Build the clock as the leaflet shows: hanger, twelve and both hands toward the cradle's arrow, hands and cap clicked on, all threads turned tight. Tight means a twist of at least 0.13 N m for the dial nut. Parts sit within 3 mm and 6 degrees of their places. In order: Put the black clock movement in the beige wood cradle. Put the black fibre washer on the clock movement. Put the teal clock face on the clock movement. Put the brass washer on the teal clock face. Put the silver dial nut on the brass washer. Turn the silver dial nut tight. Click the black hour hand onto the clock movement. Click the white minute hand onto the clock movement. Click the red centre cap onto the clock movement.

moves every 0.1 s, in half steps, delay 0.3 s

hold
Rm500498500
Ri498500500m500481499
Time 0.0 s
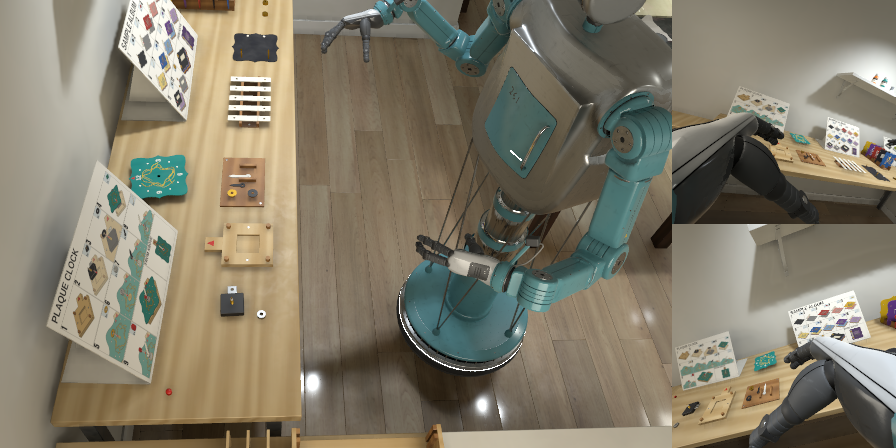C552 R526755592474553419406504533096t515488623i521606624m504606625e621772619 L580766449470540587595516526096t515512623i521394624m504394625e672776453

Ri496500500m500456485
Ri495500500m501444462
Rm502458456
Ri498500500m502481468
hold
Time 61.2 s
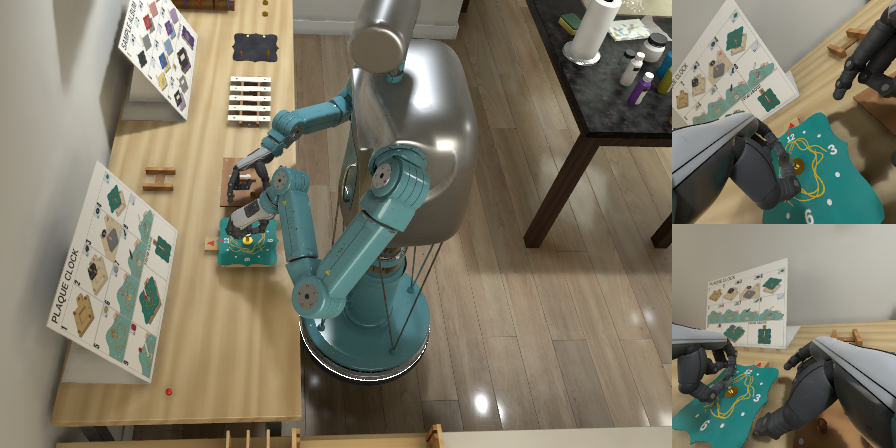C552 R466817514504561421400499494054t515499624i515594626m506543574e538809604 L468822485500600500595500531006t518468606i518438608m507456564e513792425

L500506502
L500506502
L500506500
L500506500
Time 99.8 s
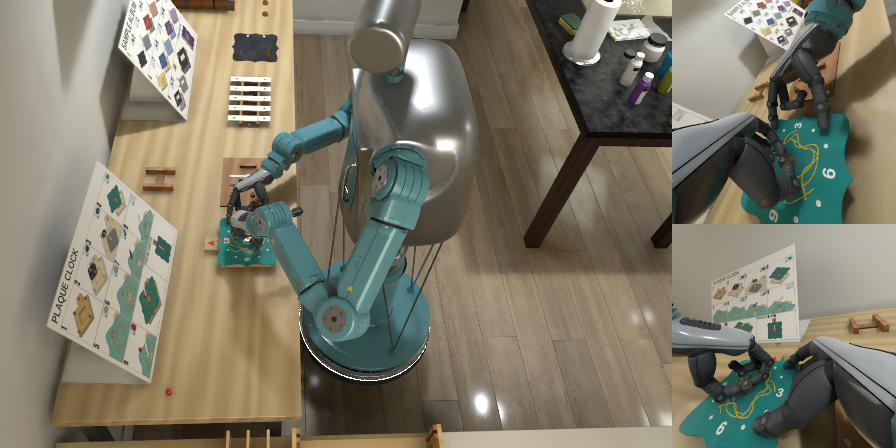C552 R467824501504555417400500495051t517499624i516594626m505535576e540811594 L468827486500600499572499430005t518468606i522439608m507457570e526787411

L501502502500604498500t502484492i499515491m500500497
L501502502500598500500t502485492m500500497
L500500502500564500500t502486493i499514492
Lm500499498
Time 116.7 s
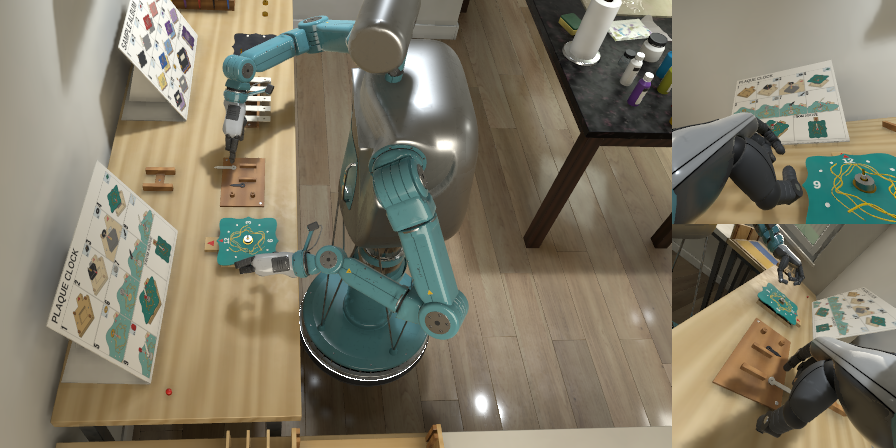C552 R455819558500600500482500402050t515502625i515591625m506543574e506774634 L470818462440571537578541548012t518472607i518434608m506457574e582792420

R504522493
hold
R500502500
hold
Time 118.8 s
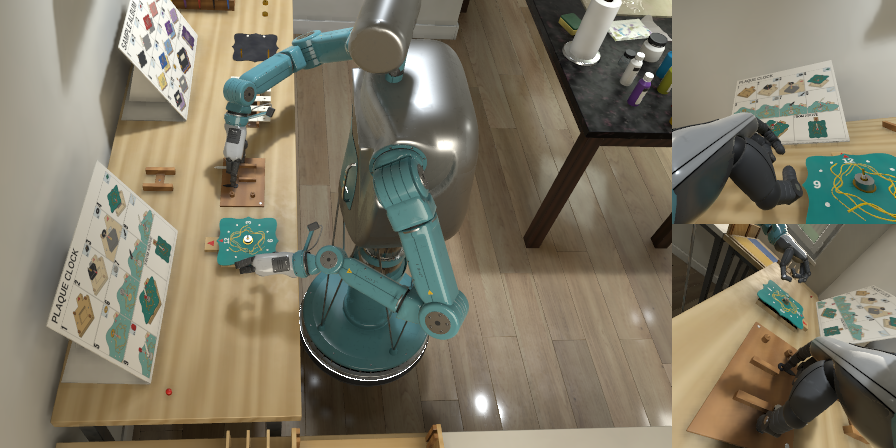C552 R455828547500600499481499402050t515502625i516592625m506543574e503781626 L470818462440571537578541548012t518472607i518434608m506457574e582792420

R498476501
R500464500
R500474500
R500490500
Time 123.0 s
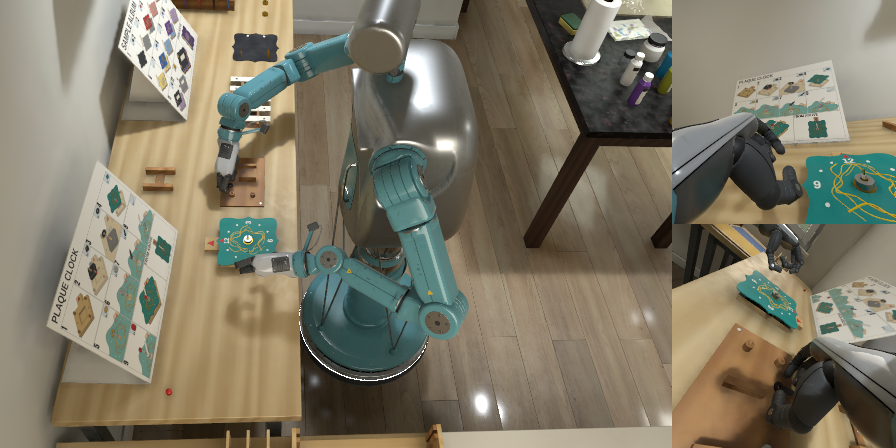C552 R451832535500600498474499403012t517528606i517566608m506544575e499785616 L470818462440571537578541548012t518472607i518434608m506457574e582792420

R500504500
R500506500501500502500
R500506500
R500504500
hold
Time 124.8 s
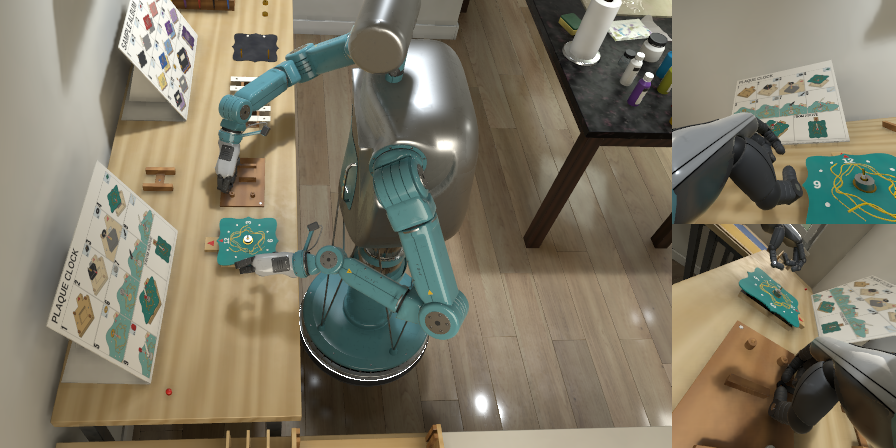C552 R451833535499600499474499403003t517533606i519558608m506543574e499786616 L470818462440571537578541548012t518472607i518434608m506457574e582792420

Rt500504498i501495498m500500497
Rt501505498i501494498m500500497
hold
R500500500t500506497i501493497m500500497
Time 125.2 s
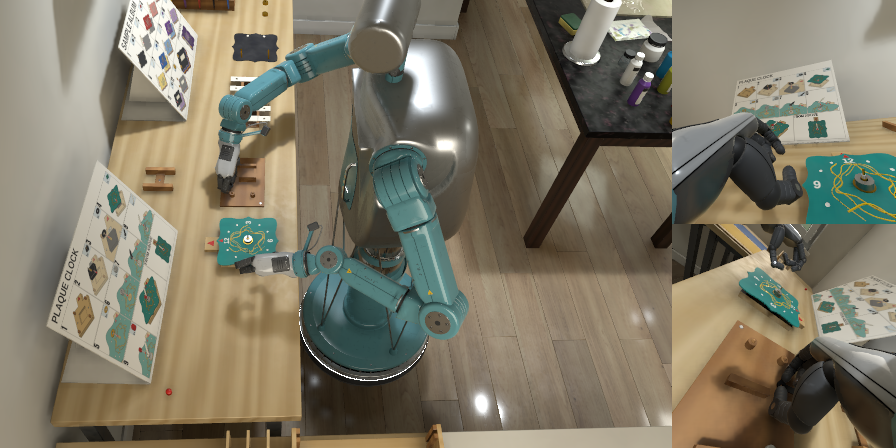C552 R451833535499600499474499403002t517533606i519558608m507544571e499786616 L470818462440571537578541548012t518472607i518434608m506457574e582792420

R500496500
R501480496t501508496i502492496m500500497
R503456486
R514452460t501509495i502491495m500501498
R525466424500500498500
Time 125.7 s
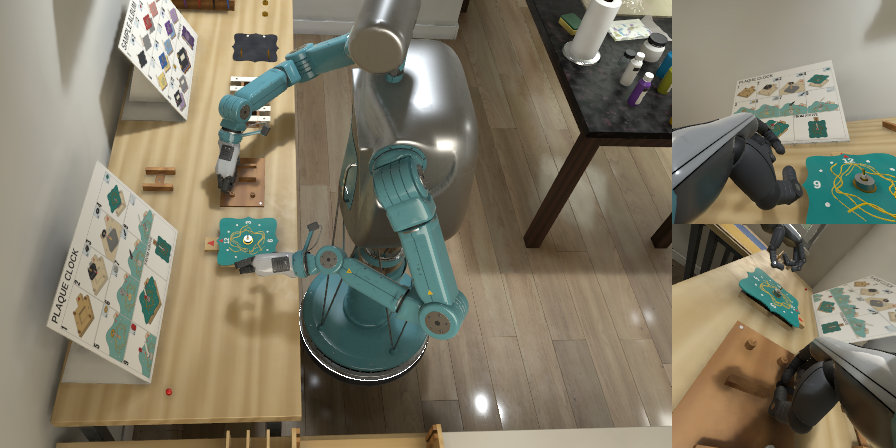C552 R451833535499600499474499403002t517533607i518558608m507544567e499786616 L470818462440571537578541548012t518472607i518434608m506457574e582792420

R533478399
R535482391m500501498
R536482394
R536482394
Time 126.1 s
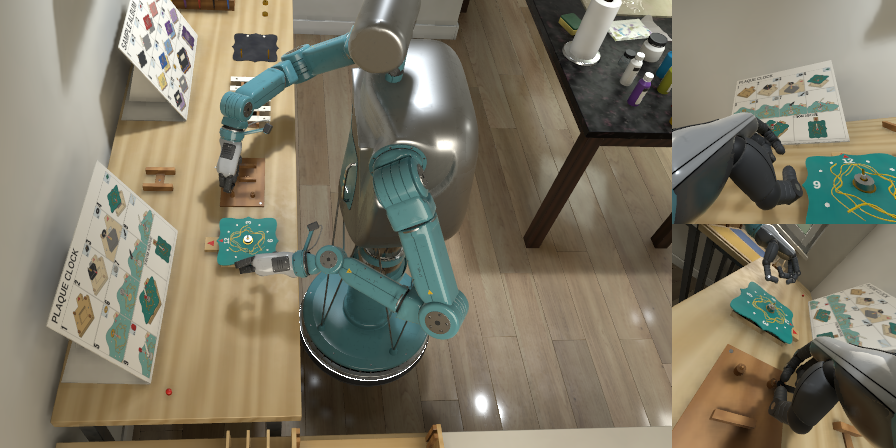C552 R454824527500600499474499403002t518533607i520557608m507544564e495785611 L470818462440571537578541548012t518472607i518434608m506457574e582792420

R534482393500500500500
R534482393
R529492414500500500500
R518514453
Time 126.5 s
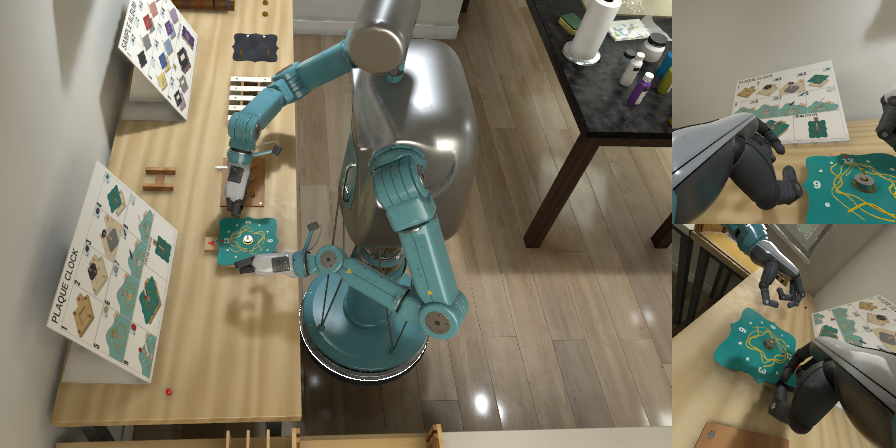C552 R462821503500600500474500403003t518533607i520557608m507545563e490788593 L470818462440571537578541548012t518472607i518434608m506457574e581792420

R506520483
R501514496
hold
R500500500
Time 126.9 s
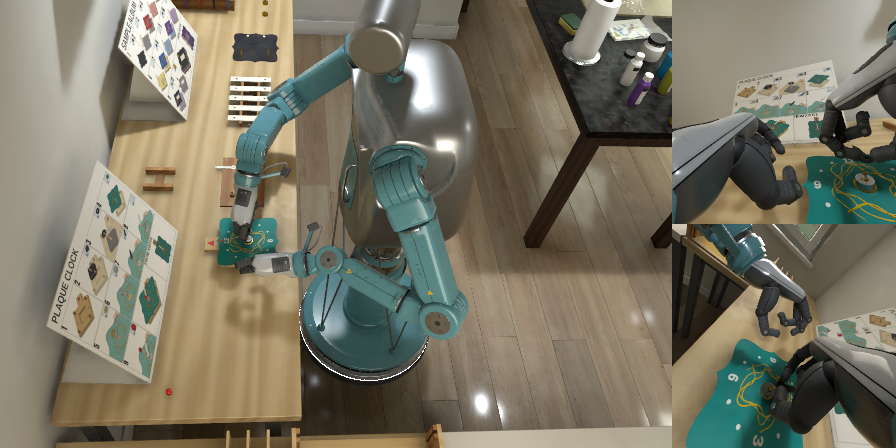C552 R468820486500600500474500403003t518533607i520557608m507545562e489788577 L470818462440571537578541548012t518472607i518434608m506457574e581792420

hold
R500500502500502500500
R498500501500508500500
R498502501500510500500
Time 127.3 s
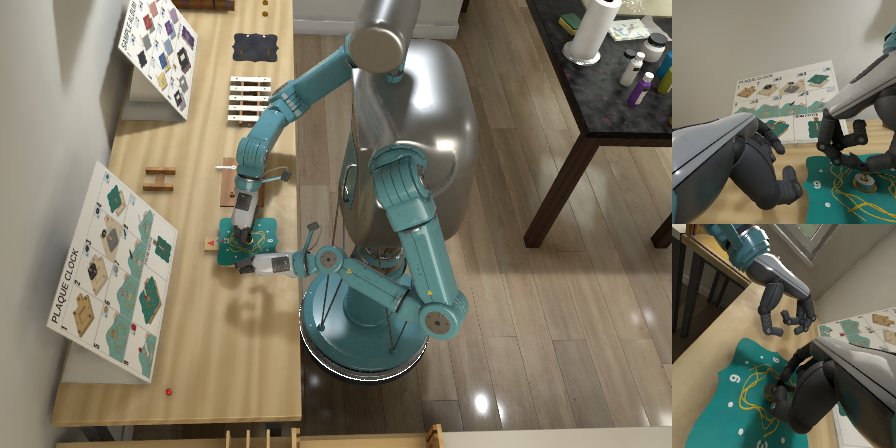C552 R468821485500600500474500403003t518533607i520557608m507545562e490788577 L470818462440571537578541548012t518472607i518434608m506457574e582792420

R498504500500506500500
R500506500
R500506500
R500506500
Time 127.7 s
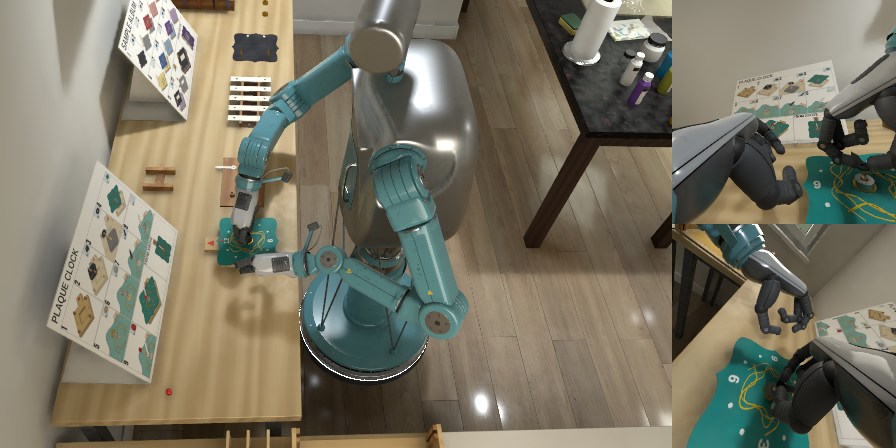C552 R467822486500600500469500405003t518533607i520557608m507545562e491789577 L470818462440571537578541548012t518472607i518434608m506457574e582792419

R500506500
R500506500
R500506500
R500506500
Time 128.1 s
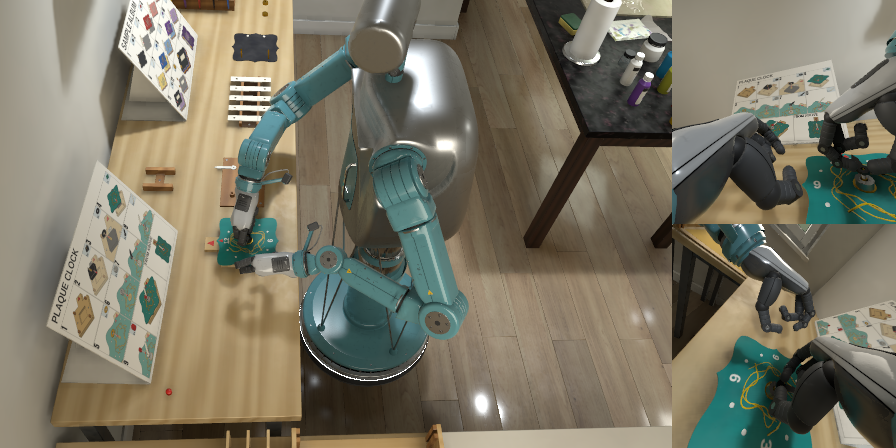C552 R467823486500600500469500405003t518533607i520557608m507545562e491789577 L470818462440571537578541548012t518472607i518434608m506457574e582792419

R500506500
hold
R500500500
hold
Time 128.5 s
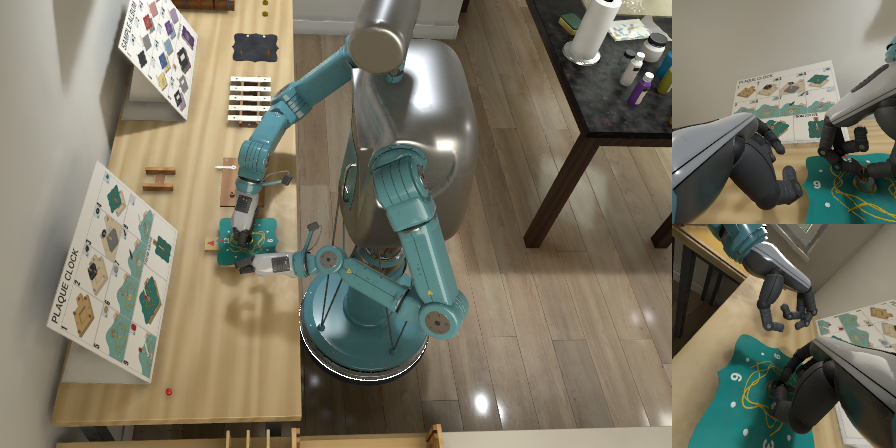C552 R467824486500600500469500405003t518533607i520557608m507545562e491790577 L470818462440571537578541548012t518472607i518434608m506457574e582792420

hold
hold
hold
hold
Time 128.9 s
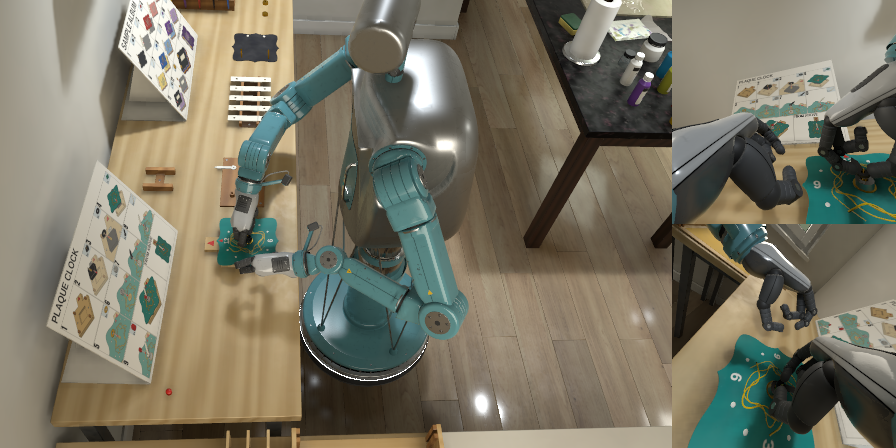C552 R467824486500600500469500405003t518533607i520557608m507545562e491790577 L470818462440571537578541548012t518472607i518434608m506457574e582792420

hold
R500500502
R498500501500502500500
R498502500
R500502498
hold
R502502499
hold
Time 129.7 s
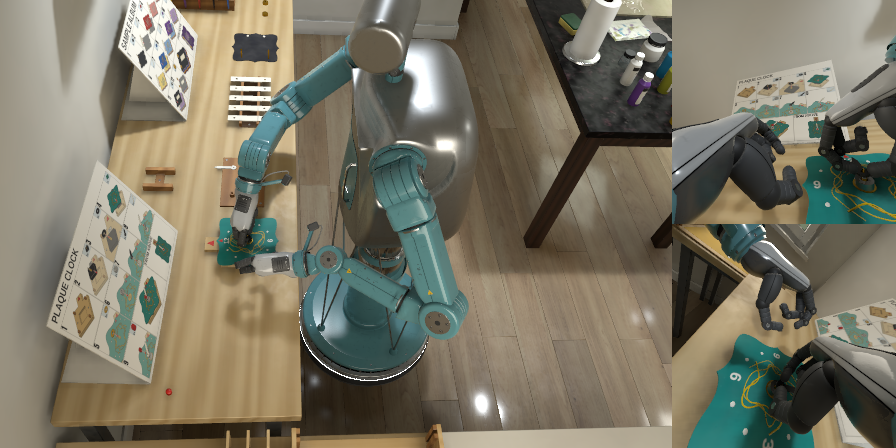C552 R467824486500600500468500405003t518533607i520557608m507545562e491790577 L470818462440571537578541548012t518472607i518434608m506457574e582792420

R504502501
R501502502
R499502504
R497504503t502509496i500490495
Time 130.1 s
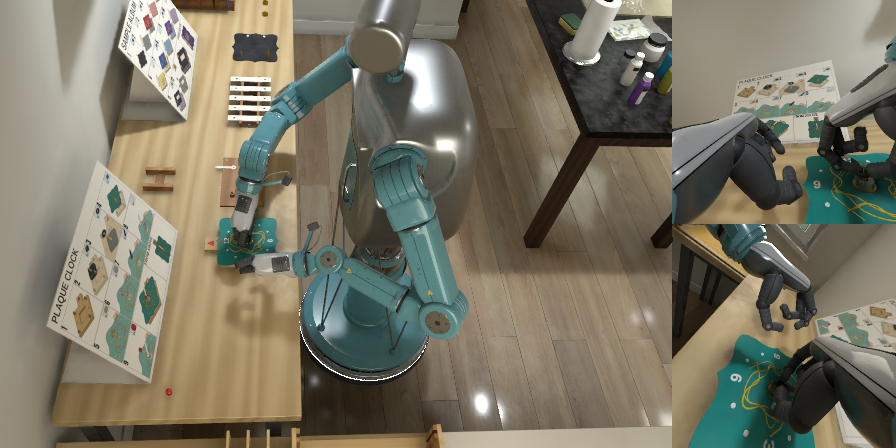C552 R467824485500600500468500405003t517534607i520557608m507545562e492790577 L470818462440571537578541548012t518472607i518434608m506457574e582792420

hold
hold
R499500498
hold
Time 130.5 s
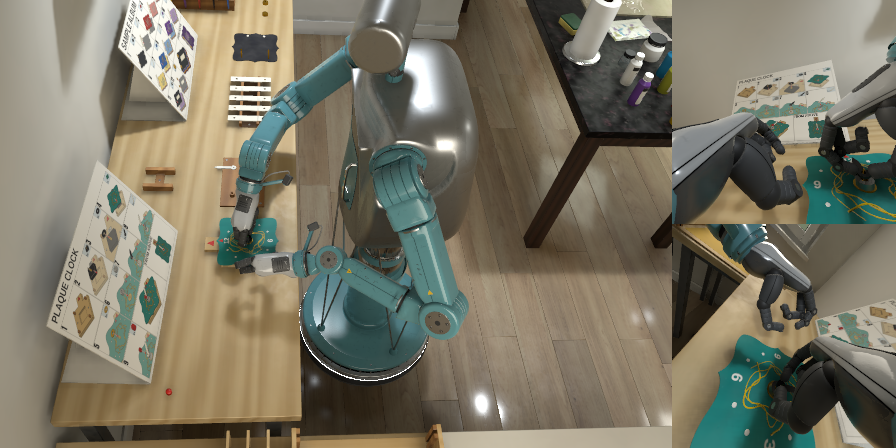C552 R468824486500600500469500405003t518533607i519558608m507545562e492790577 L470818462440571537578541548012t518472607i518434608m506457574e582792420

hold
hold
hold
R500504498
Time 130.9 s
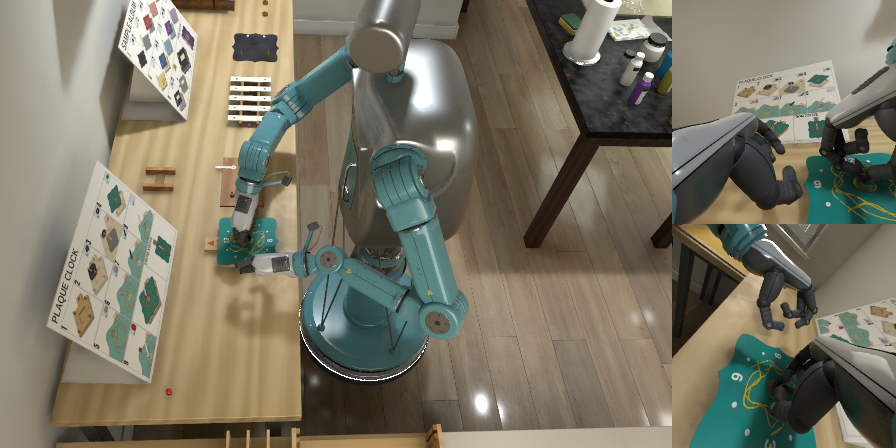C552 R467824486500600500468500405003t518533607i518557608m507545562e492790577 L470818462440571537578541548012t518472607i518434608m506457574e582792420

hold
R500500500
hold
hold
hold
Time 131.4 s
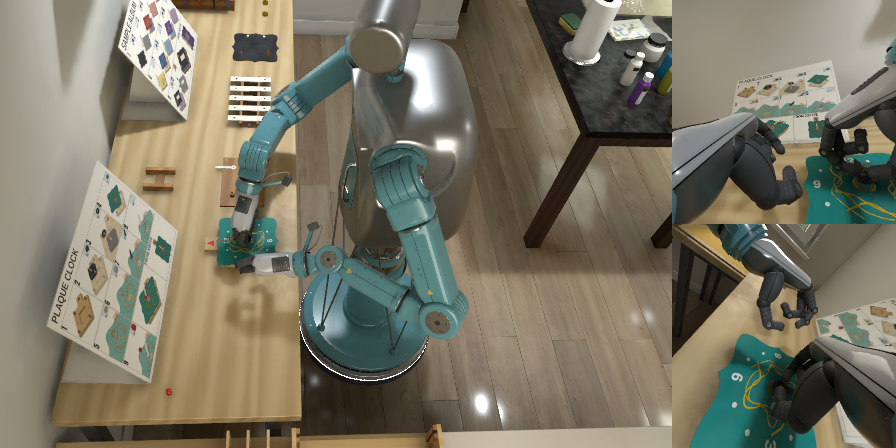C552 R467825486500600500468500405003t518533607i518557608m507545562e492790577 L470818462440571537578541548012t518472607i518434608m506457574e582792420

hold
hold
R502502500
R502504500
R500506500
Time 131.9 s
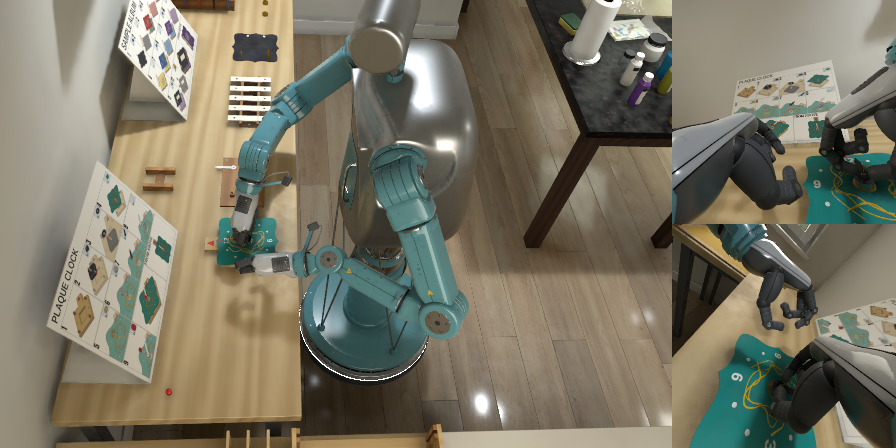C552 R467824486500600500468500405003t518533607i518557608m507545562e492790577 L470818462440571537578541548012t518472607i518434608m506457574e582792420

R500508500
hold
hold
R500504500
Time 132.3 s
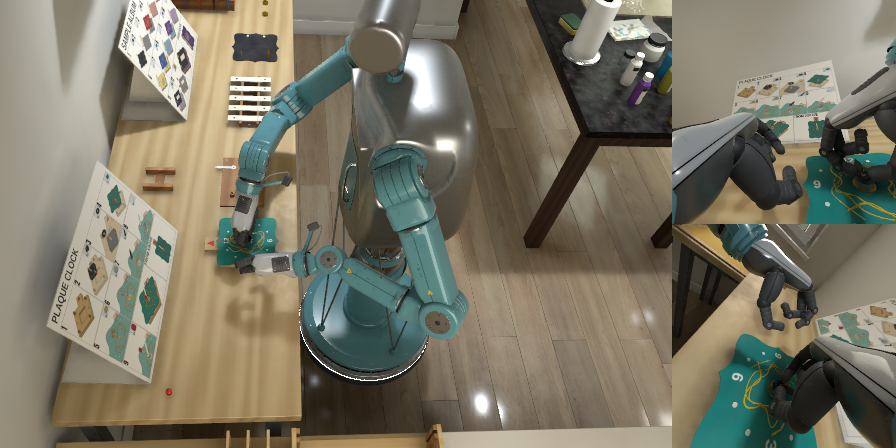C552 R467825486500600500468500405003t518533607i518557608m507545562e492790577 L470818462440571537578541548012t518472607i518434608m506457574e582792420

R500502500500498500500
R500502500500488500500
R500502500500480500500
R500502500500484500500
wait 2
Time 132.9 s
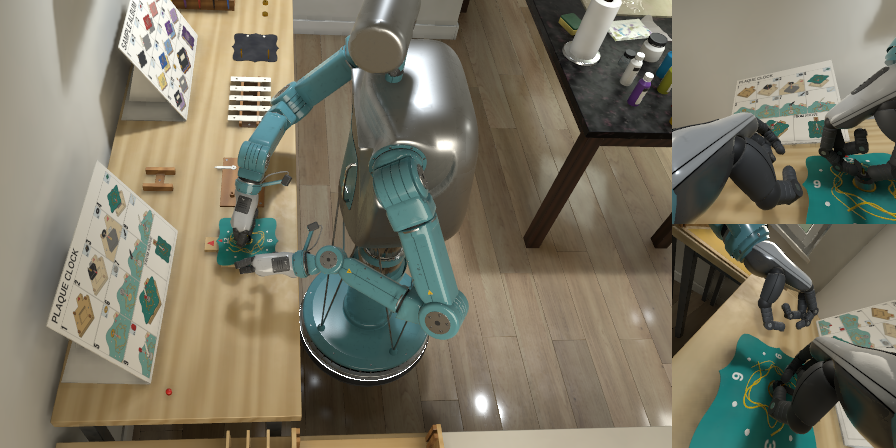C552 R467825485500600500472500404003t518533607i518557608m507545562e491790577 L470818462440571537578541548012t518472607i518434608m506457574e582792420

Rt500510495
R500504500
R500506500
R500508502
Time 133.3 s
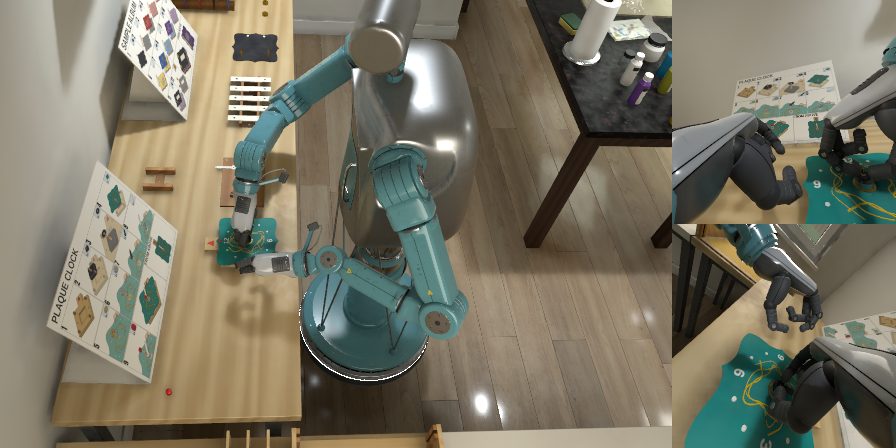C552 R467825485500600500479500402003t518533607i518557608m507545562e490789577 L470818462440571537578541548012t518472607i518434608m506457574e582792420

hold
hold
R500510500
R500512500
hold
